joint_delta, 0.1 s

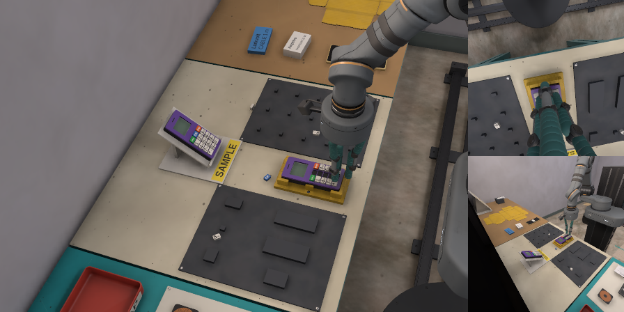R joints 94 -111 30 114 -11 42 154, 374 -59 841, 0 0 -100, -53 85 0, 19. Torso joints 695. Camera 265 735 1830, 27 -59 -76, -94 -34 -7

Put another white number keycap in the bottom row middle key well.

R505497503502502493523497
